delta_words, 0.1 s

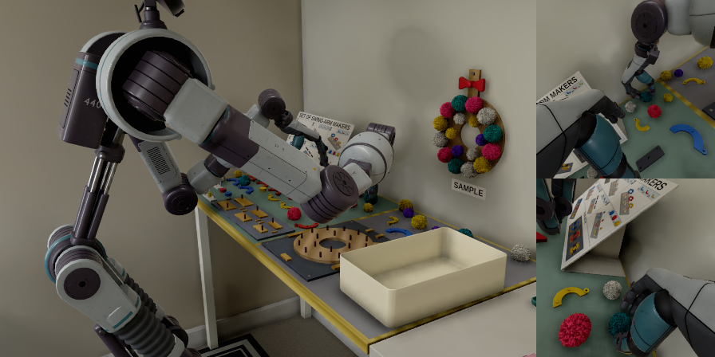R 336 578 1684, 0 100 -1, 18 1 98, 42, tips 22 27 154, 34 89 155, 9 89 154. L 112 468 1675, 0 100 1, -89 0 -45, 119, tips 21 14 152, 30 -130 154, 6 -130 154. Base. Camera 620, -1 29 96, 100 5 0

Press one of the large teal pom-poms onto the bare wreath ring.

R down 16 away 1 tipaway 0 close 9t500504500i500495500m500495500 L right 0 B500500500
